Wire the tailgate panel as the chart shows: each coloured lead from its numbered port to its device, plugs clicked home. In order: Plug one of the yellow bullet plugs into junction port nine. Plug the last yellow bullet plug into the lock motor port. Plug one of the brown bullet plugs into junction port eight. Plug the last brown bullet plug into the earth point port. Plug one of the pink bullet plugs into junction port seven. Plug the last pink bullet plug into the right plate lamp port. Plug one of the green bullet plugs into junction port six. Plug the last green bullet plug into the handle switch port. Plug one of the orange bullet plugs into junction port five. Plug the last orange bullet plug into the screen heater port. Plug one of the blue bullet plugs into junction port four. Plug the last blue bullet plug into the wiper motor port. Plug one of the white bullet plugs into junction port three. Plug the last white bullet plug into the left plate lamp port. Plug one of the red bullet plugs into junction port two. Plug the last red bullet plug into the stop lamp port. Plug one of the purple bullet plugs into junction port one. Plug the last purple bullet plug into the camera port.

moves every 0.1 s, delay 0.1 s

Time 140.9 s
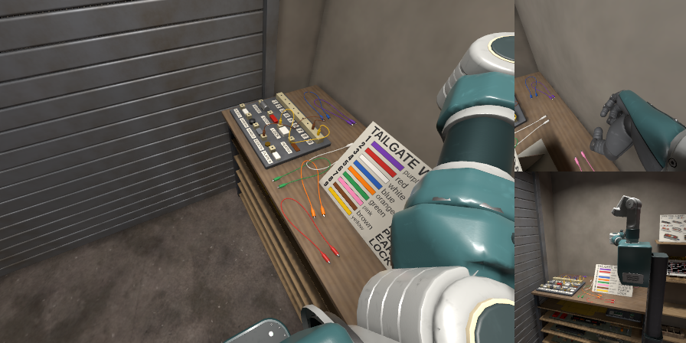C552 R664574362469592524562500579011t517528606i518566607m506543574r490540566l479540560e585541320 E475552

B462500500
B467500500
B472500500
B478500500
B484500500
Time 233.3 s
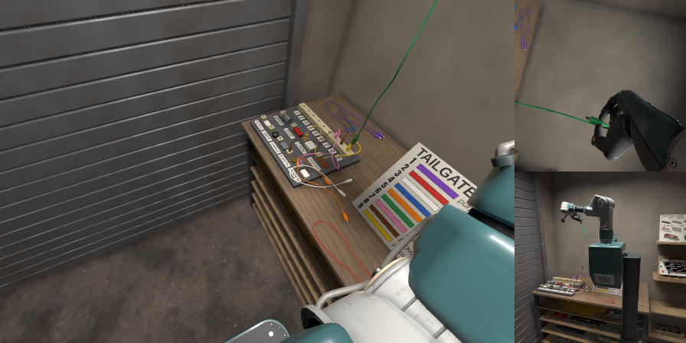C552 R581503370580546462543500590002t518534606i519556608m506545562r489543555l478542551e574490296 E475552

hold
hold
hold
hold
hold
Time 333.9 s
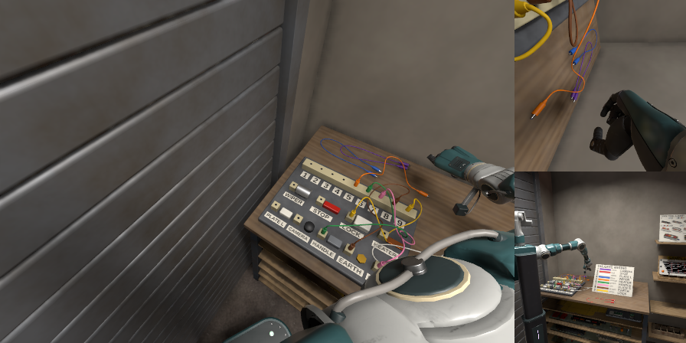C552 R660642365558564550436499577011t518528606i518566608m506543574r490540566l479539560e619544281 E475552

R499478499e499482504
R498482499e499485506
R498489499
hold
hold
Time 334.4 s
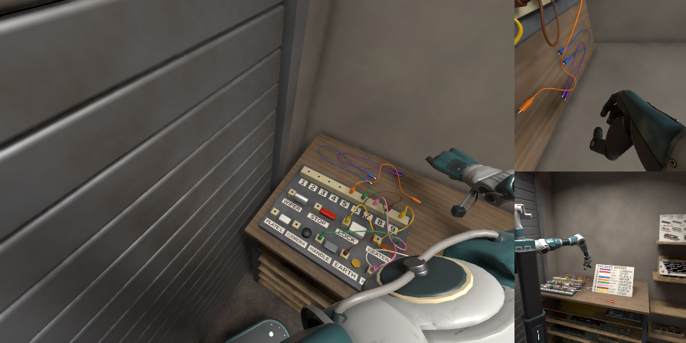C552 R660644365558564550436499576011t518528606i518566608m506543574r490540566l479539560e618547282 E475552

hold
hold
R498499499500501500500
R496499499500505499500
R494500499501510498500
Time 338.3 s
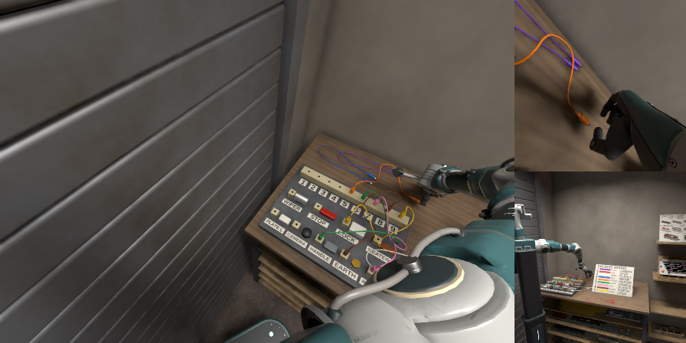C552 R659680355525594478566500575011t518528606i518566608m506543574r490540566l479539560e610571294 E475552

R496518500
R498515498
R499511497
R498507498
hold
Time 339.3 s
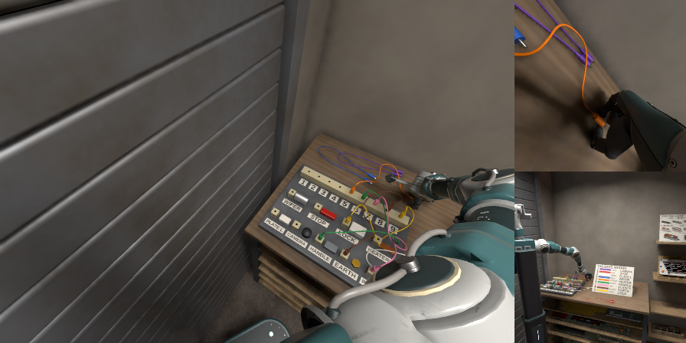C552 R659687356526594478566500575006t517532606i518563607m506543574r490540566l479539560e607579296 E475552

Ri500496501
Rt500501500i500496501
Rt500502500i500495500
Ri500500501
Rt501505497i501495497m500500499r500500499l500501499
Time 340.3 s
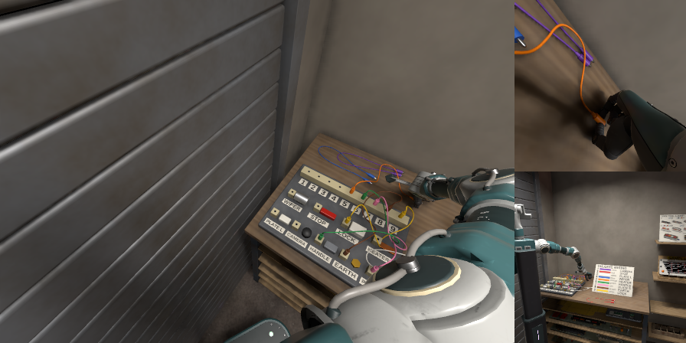C552 R659687356526594478566499575000t518536605i519558607m506543570r491540562l479539556e607579297 E475552

Rm500500497r500500497l500500498
Rm500500497r500500497l500500498
hold
Rm500500497r499501498l500501498
hold
R495499498
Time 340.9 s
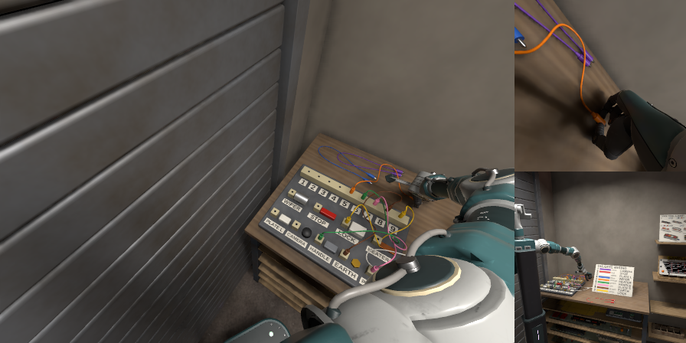C552 R659687356526594478566499575000t518536605i519558607m506543565r490540558l479540552e607579297 E475552

R492491498m500501499r500501499l500501499
R489480498
R486466498499501500500t501510495i501488493m500501499r500501499l500501499
R483457497t501506498i501492496m500501498r500501499l500501499
R481448496t501507497m500501499
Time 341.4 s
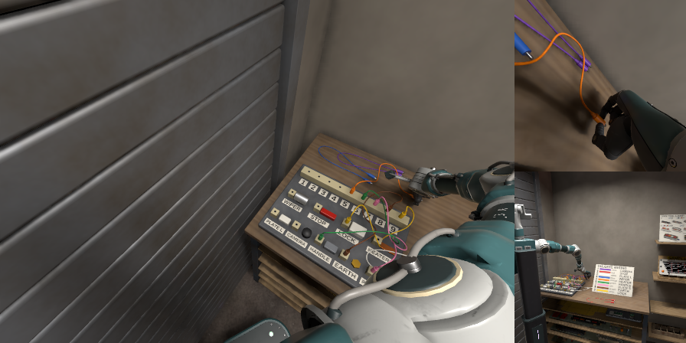C552 R655678356525594477566500575000t518536605i518558607m506545563r490541557l478542551e612567293 E475552

R480442495499500500500t501509496i502490495r500502499
R480438495499501499500t501511494i502488493
R481437494498501499500t501513493i502487492
R482437494498501499500t501514492i503485491e509470475
R483437493498501499500t502515492i503485490e507474476
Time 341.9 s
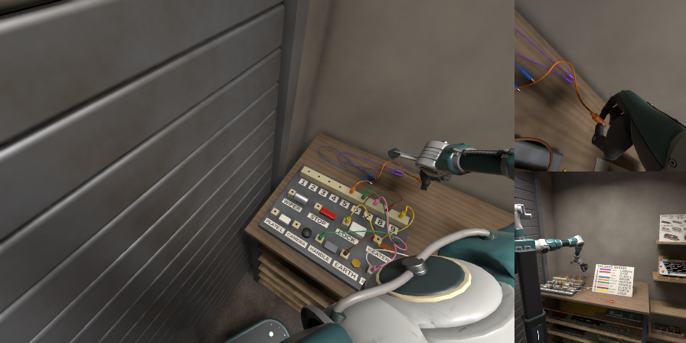C552 R645648354527593476567500574001t518536605i521557607m506545562r490543555l478542551e618545282 E475552

R484438493498502499500t503516491i501483489e505477477
R485437493498502499500
R484437494498502499500
R484438492498502499500
R482441486497503499500
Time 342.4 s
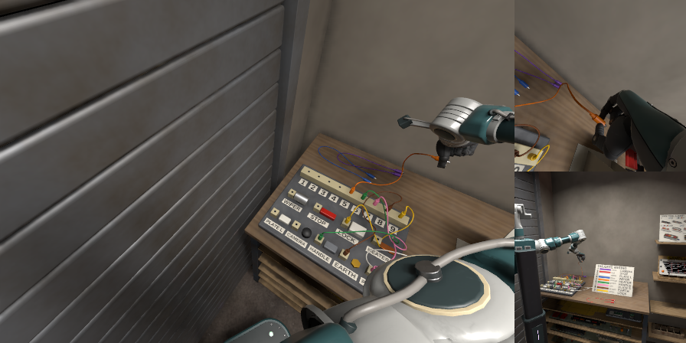C552 R638616351528592473569500572000t518536605i519557608m506545562r490543555l478542551e620534270 E475552

R481446478497505499500
R480466463498508499500
R480489449499510499500
R483511443499511500500
R486523443499511500500e499491476
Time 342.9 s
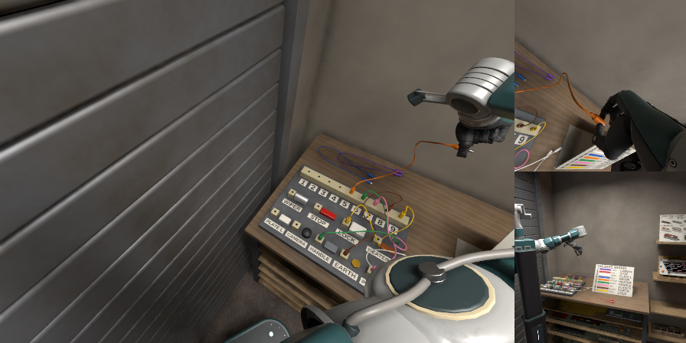C552 R628599334527591468577500563000t518536605i519557608m506545562r490543555l478542551e619524257 E475552

R487531445499511501500
R488535448500509501500
R489539451500508501500
R490543453500507501500t502515493i503485490
R491546456501505501500t502510496i502489493
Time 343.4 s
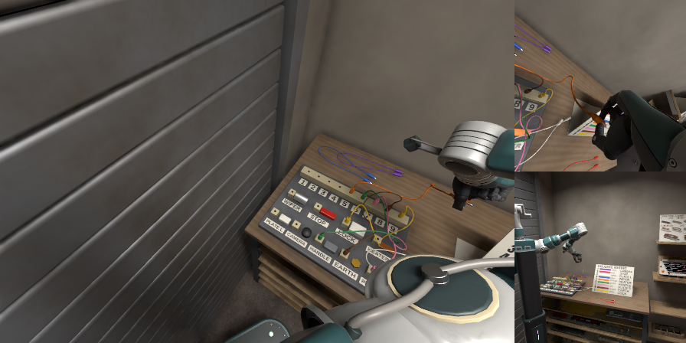C552 R622616308521591464587500550000t518536605i519557608m506545562r490543555l478542551e618522251 E475552

R492548459502504502500t501507498i501491495
R493550461502504502500t502509496i502490494
R493550462502503501500t502511495i502489493
R494551463502503501500t502513493i503487492
R495551464502503501500t501515492i502486490e506530525
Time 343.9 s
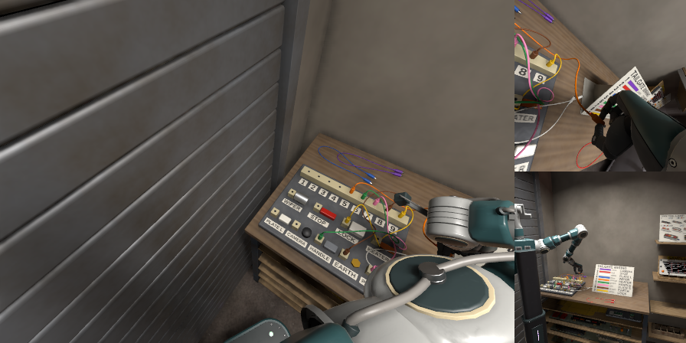C552 R619644285516593467590500544001t518535606i519557608m506545562r490543555l478542551e621529259 E475552

R497553465502502501500t502516491i503484489
R498553467501502501500t502517491
R501551471e494542549
R502548476e488545550
R502543480e487545541
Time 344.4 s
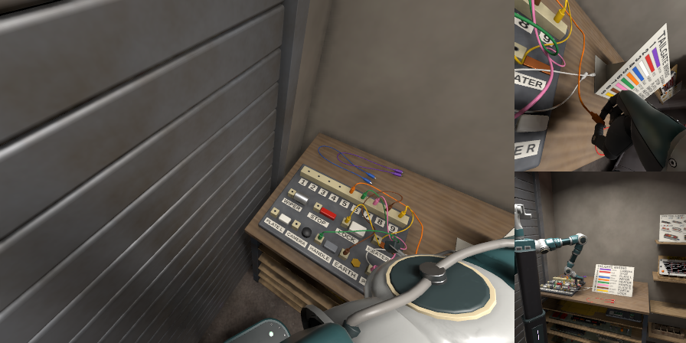C552 R619669270514594468591501542001t519536606i518557608m506545562r490543555l478542551e619550281 E475552

R502537484
R502527489
R501520493e493523508
R500513496e497514502
R500507497t501512494i503487492e499508499
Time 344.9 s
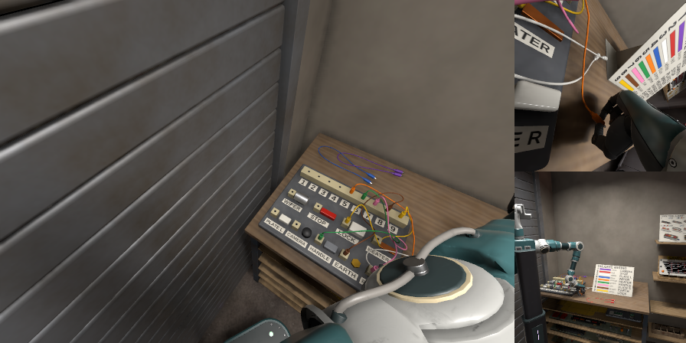C552 R620685264514594468591501542001t519536606i518557608m506545562r490543555l478542551e615565289 E475552

R499502499t500508497i502491495
Rt500507497i502492495
hold
hold
hold
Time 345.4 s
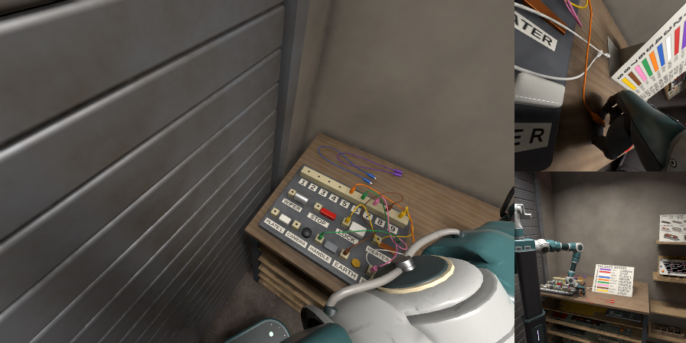C552 R620686264514594468591501542001t518535607i519557608m506545562r490543555l478542551e615566289 E475552

hold
R500500500
R500500501
hold
hold
hold
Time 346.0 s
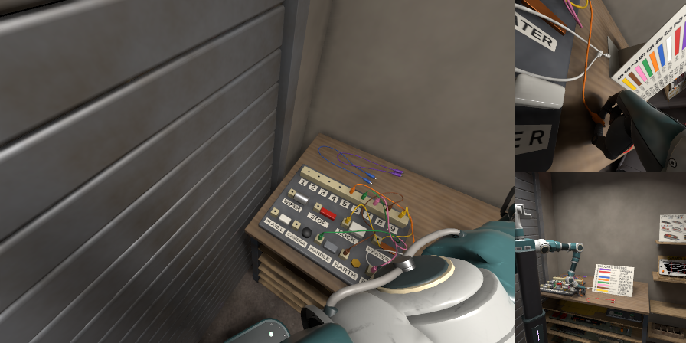C552 R620686264514594468591501542001t518535607i519557608m506545562r490543555l478542551e615565289 E475552

Rt500504498i500495497
Rt500501500i500499500
Rt500499500i500501500
Rt500499500i500502500
Rt500498499i500502499
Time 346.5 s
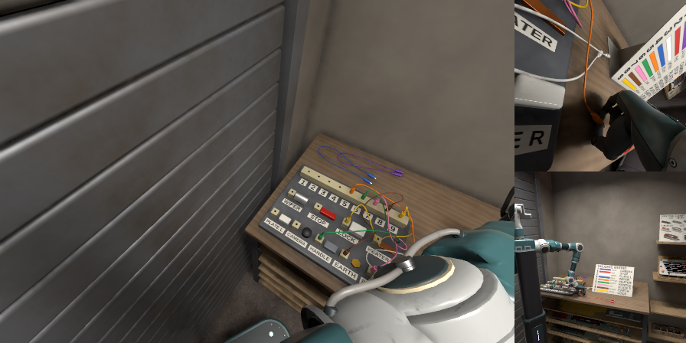C552 R620686264514594468591501542004t518533607i519559608m506545562r490543555l478542551e615565289 E475552

Rt500497501i500502500
Rt500494500i500507500m500499504r500499502l500499501
Rt499495500i499506500m500498507r500498506l501497503
Rt499498499i499504500m500499508r500498504l500498504
Rm500499507r500497504l501498506
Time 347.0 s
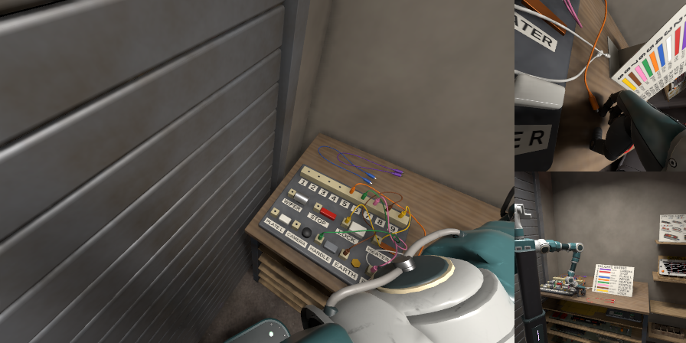C552 R620686264514594468591501542012t518528606i518566608m506544570r490541560l478540554e615566289 E475552

Rm500500505r500498504
Rl501500504
Rl500500502
Rm500500501r500500502
R499498500l500500501
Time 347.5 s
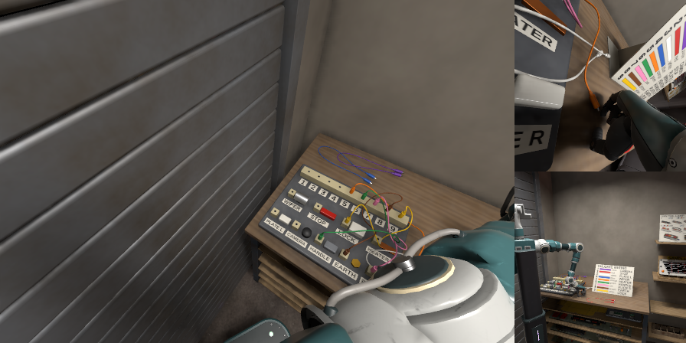C552 R620686264514594468591501542012t517528606i518566608m506543574r490539564l479539559e615566289 E475552

R499493500r500501501
R500487499r500501501
R500483497
R501480494
R502479492
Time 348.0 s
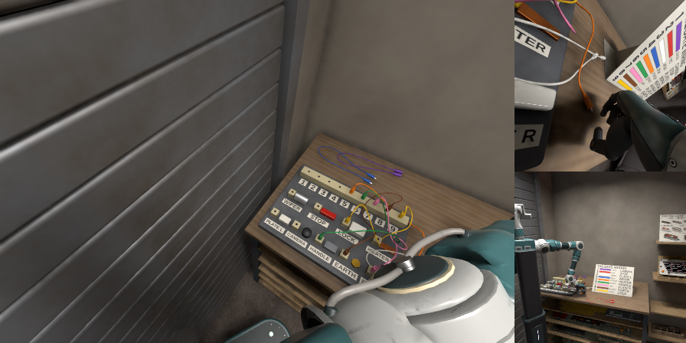C552 R620679263514594468591501542012t517528606i518566608m506543574r490540566l479539560e617559287 E475552

R503480491
R503484492
R502487494
R501491496
R500494497
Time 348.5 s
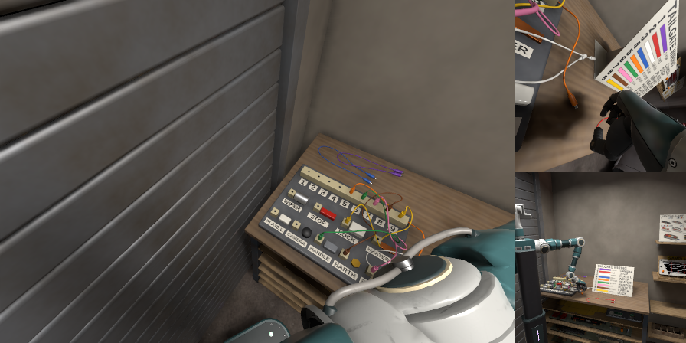C552 R622672260514594468591501542012t517528606i518566608m506543574r490540566l479539560e618552284 E475552

hold
hold
hold
R499490500500498499500
R499478500500495499500
R500466503499492499500
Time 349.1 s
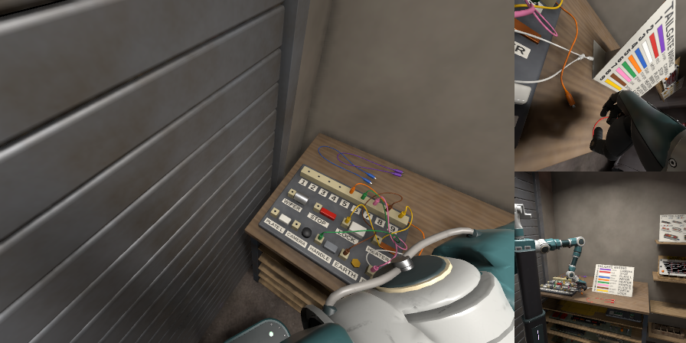C552 R622669259515594468590501544012t517528606i518566608m506543574r490540566l479539560e618547282 E475552

R501459508498489499500
R501456521498486498500
R499458535498483498500
R496468548497482498500
R492478555497483497500
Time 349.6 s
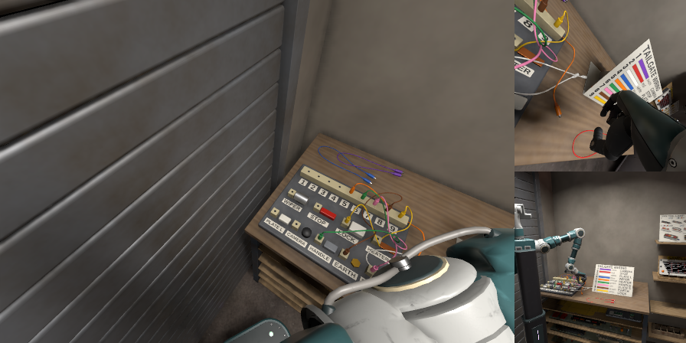C552 R623647273526592469575500566012t517528606i518566608m506543574r490540566l479539560e616524275 E475552

R485487558498485497500
R479492557499487498500
R472494554499488498500
R468494552499488498500
R462494548499487498500
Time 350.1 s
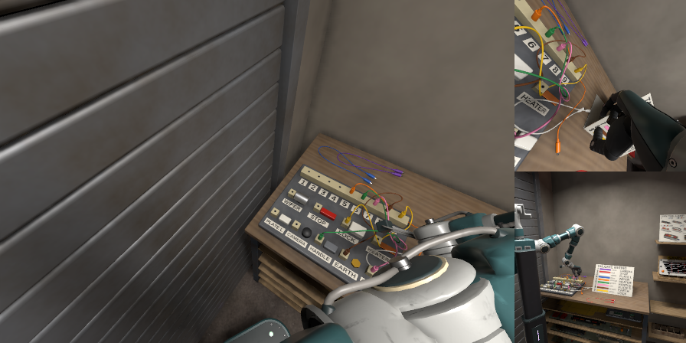C552 R614642299536589473560500580012t517528606i518566608m506543574r490540566l479539560e616526276 E475552

R459494545499487498500
R454494541499487497500
R452494538500487497500
R448494534500487498500
R446493530500486497500
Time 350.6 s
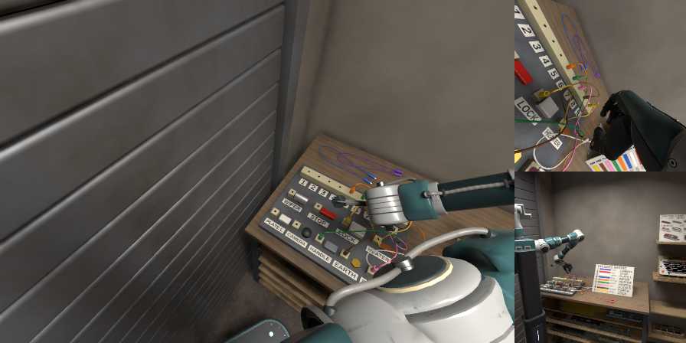C552 R592639322545587481540500592012t517528606i518566608m506543574r490540566l479539560e617543284 E475552

R444493525499484497500
R444492522499483496500
R447492520500482496500
R451492519501482496500
R459493518501484497500
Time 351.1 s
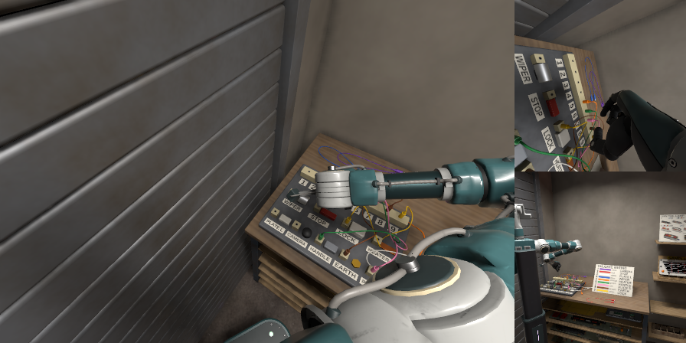C552 R563635336555584495509500600012t517528606i518566608m506543574r490540566l479539560e611568295 E475552

R467494518500487498500e484519515
R476495515500490498500
R483496512501493499500
R490498506501496499500
R495498503500498500500
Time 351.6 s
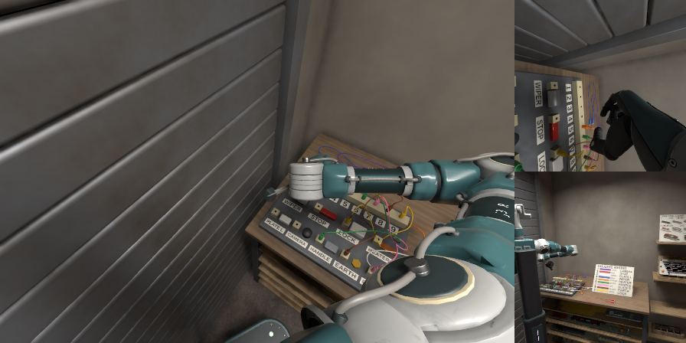C552 R551633344557582504493500600012t517528606i518566608m506543574r490540566l479539560e605576301 E475552

R497499501500499500500
hold
hold
hold
R500499498
B499499500
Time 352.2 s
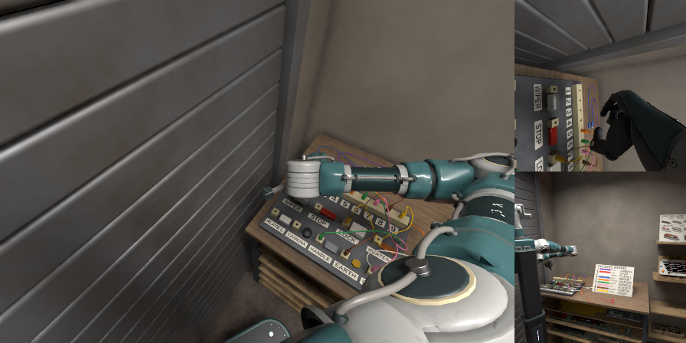C552 R551633345557582505492500600012t517528606i518566608m506543574r490540566l479539560e605576301 E475552

B495496497
B486491491
B474484484
B463478478
B454472472
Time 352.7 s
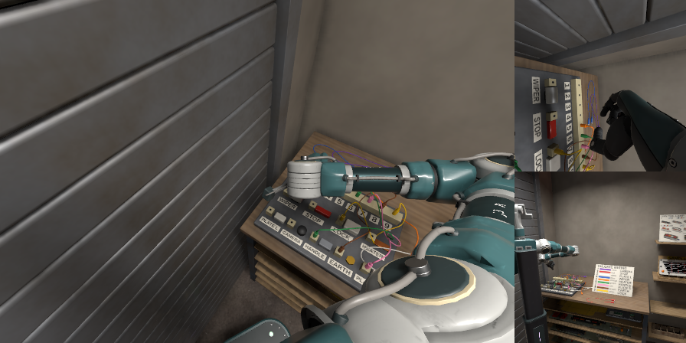C552 R552633344558582505492500600012t517528606i518566608m506543574r490540566l479539560e610575297 E475552

B448469468
B444466466
B442466465
B442465464
B444467465
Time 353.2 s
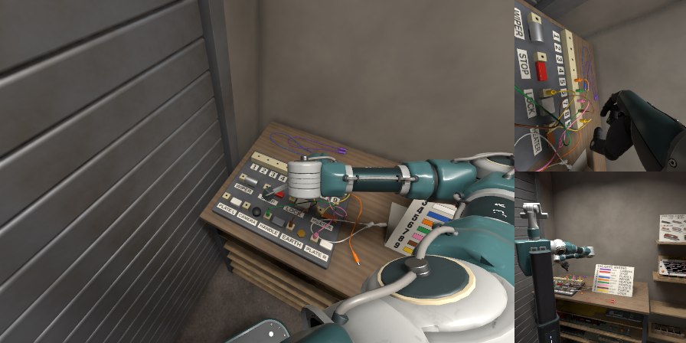C552 R551633345557582505492500600012t517528606i518566608m506543574r490540566l479539560e609576298 E475552

B448469468
B455473473
B463478478
B473484483
B484490490
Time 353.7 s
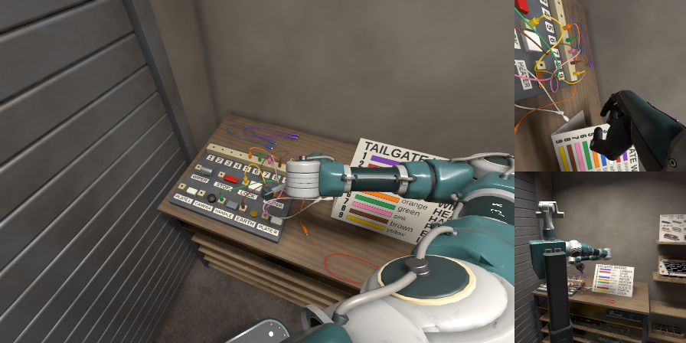C552 R550633345557582505492499600012t517528606i518566608m506543574r490540566l479539560e605576301 E475552

hold
hold
hold
hold
hold
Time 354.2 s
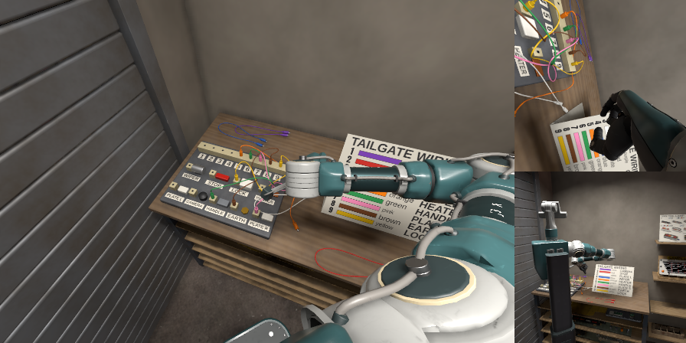C552 R550633345557582505492500600012t517528606i518566608m506543574r490540566l479539560e605576301 E475552

hold
hold
hold
hold
R497502498500497503500
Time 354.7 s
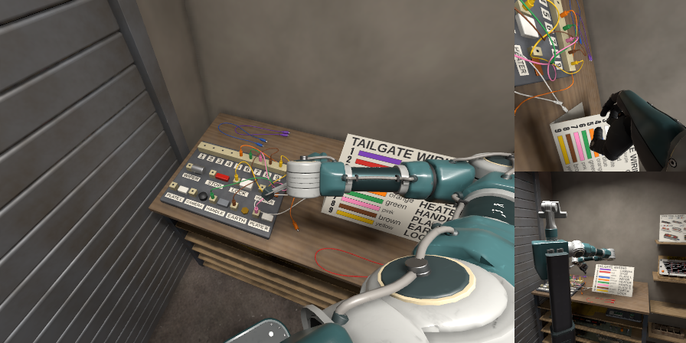C552 R551633345557582505492500600012t517528606i518566608m506543574r490540566l479539560e605576301 E475552

R496506496499493507500
R495510495498489511500
R493512495497486514500
R490515495496482517500
R489518495494480519500
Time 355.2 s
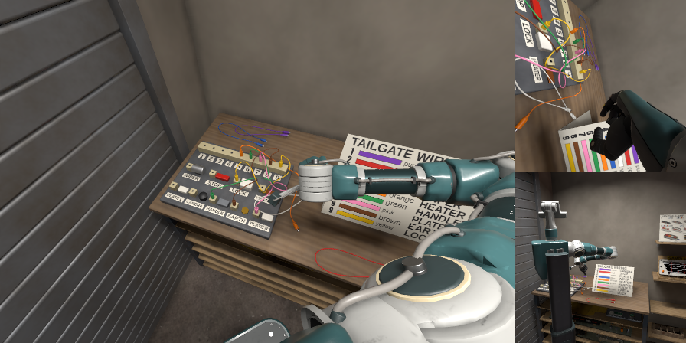C552 R548638344542590511475500597012t517528606i518566608m506543574r490540566l479539560e611566295 E475552

R489519495493478518500
R489518495492477517500
R489518495491475514500
R491518496492474511500
R493516498494477509500
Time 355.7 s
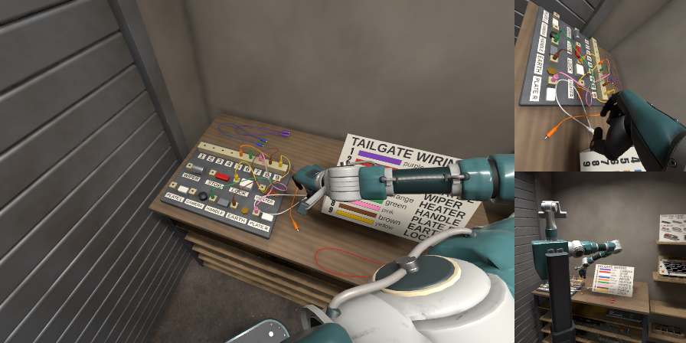C552 R541648342511599507438502579012t517528606i518566608m506543574r490540566l479539560e615556290 E475552

R495514499495480507500
R496513499496482505500
R496512500496484504500
R496512500496485503500
R496512499496485503500
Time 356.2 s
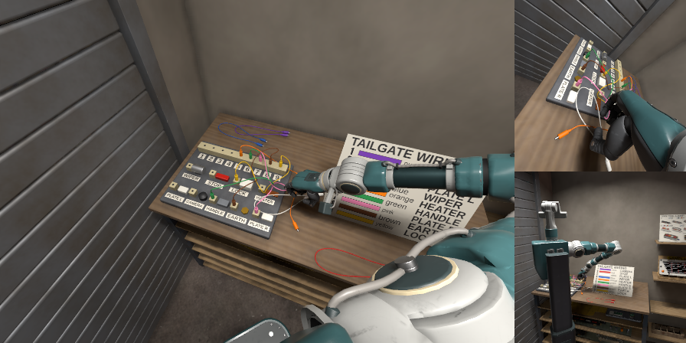C552 R539656342500600500416500554012t517528606i518566608m506543574r490540566l479539560e614561292 E475552

R496514498495483502500
R495517498493479503500
R493520498492475503500
R492521499491473503500
R492522499491473502500
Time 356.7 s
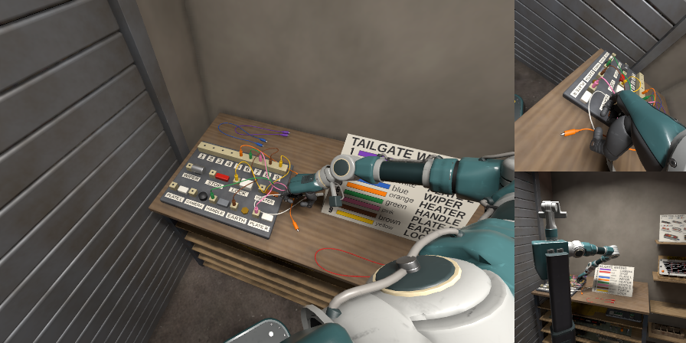C552 R537665341498599487402500521012t517528606i518566608m506543574r490540566l479539560e608574297 E475552

R493521499491474501500e472534520
R494520498492476499500
R495517498493479498500
R496515498494483498500
R497511499496487499500
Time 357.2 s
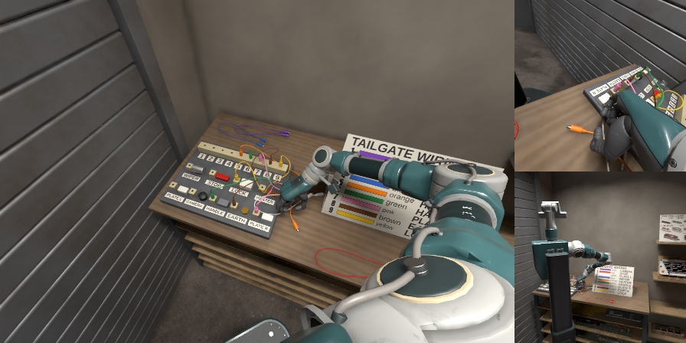C552 R534675340506596472402500479012t517528606i518566608m506543574r490540566l479539560e594589306 E475552

R498507498497491499500
R499504498498494499500
R499502498499497499500
hold
hold
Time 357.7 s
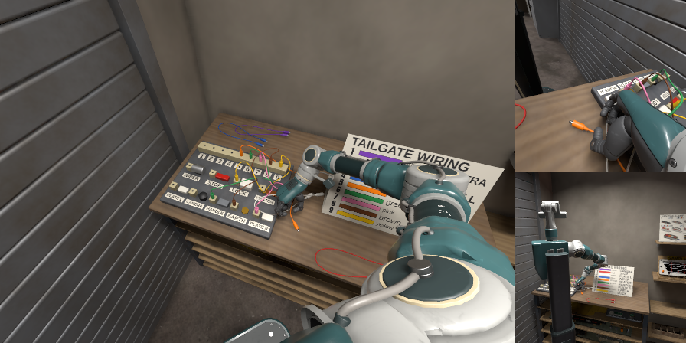C552 R534678340510595469406500467012t517528606i518566608m506543574r490540566l479539560e589592308 E475552

R499499499
hold
R499500498
R502502496499499499500
R505505493497499499500
R507507490496500498500
R509509488495500498500
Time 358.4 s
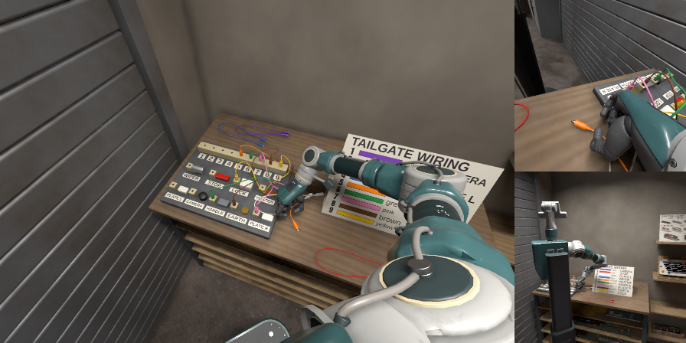C552 R535679338512594467406500466012t517528606i518566608m506543574r490540566l479539560e589593308 E475552

R509510488495500498500
R508512489495500498500
R505512491495500498500
R502511493496500498500
R501508496497500498500
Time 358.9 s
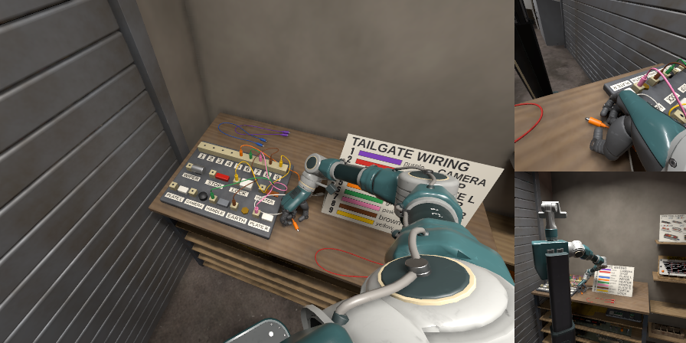C552 R539686333515589458406500466012t517528606i518566608m506543574r490540566l479539560e586596308 E475552

R500506497498500499500
hold
hold
hold
R500500499
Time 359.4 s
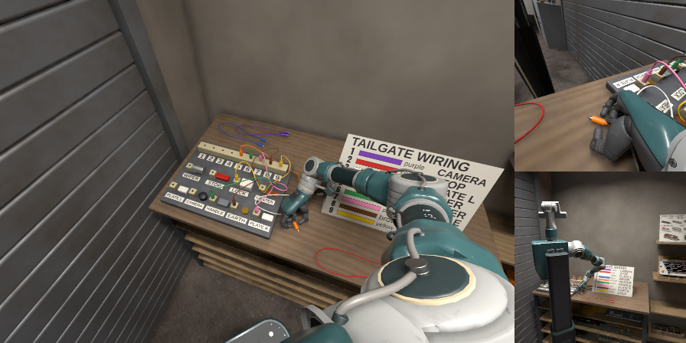C552 R539687333516588456406500466012t517528606i518566608m506543574r490540566l479539560e585598308 E475552

hold
Rt500501501i500498500
Rt500505500i500495500
Ri500495500
Ri501495500
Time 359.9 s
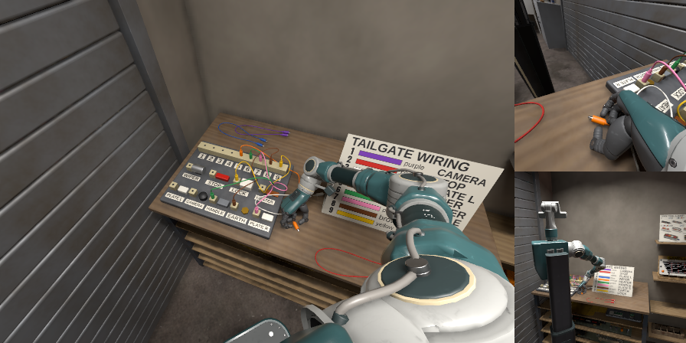C552 R539687333516588456406500466007t518531606i518563608m506543574r490540566l479539560e585598308 E475552

Ri501495500
R500500498i501495500
Rt500502501i499500500
Rt500504498i500495497m500500499r500500499l500500499
Rt501511494i502488493m500500497r500500497l500500497
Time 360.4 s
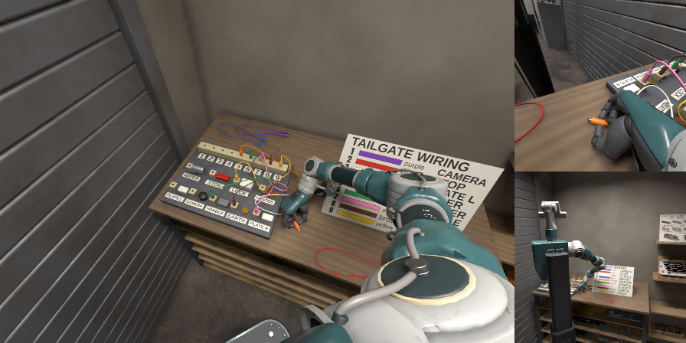C552 R539687333516588456406500466002t518534606i518559608m506543574r490540566l479539560e585598308 E475552

Rt502516490i504483489l501500497
Rt502513493i503486492m500500497r500500497
Rt501508496i502491496m500500497r500500497l501501498
Rt500507497i501492497m500500497l501500498
R500500498m500500497r500500497l500500498
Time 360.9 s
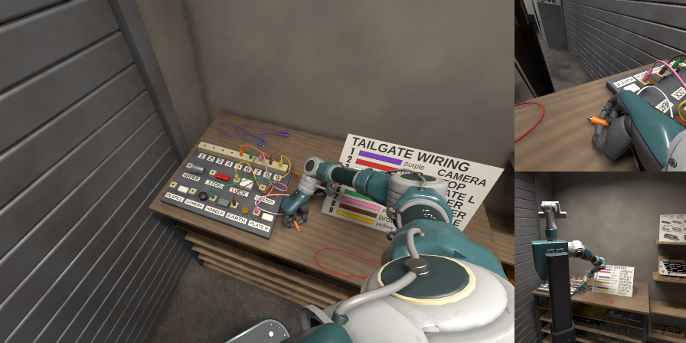C552 R539687333516588456406500466000t518535606i519557607m507543569r490540561l479540556e585598308 E475552

Rm500500497r500500497l500500498
Rt501509496i502490495m500500497l500500498
R500500498t501511495i502488494m500500497r499501498l500501498
Rt501513493i503487492m500500497
Ri502487492m500501498r500501498l500501499
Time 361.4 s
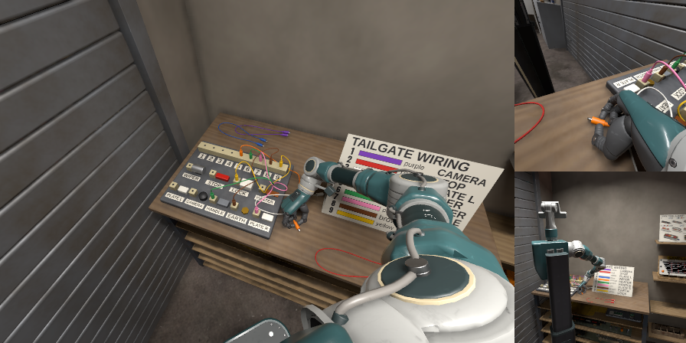C552 R539687333516588456406500466001t518534606i521556608m507544565r490541558l479540552e585598308 E475552

Rt501514493r500501499l500501499
Rt501514492i503486492m500501499
Rt502516491i504485491r500501499l500501499
Rt502518490i504483489r500501499
Rr500501499
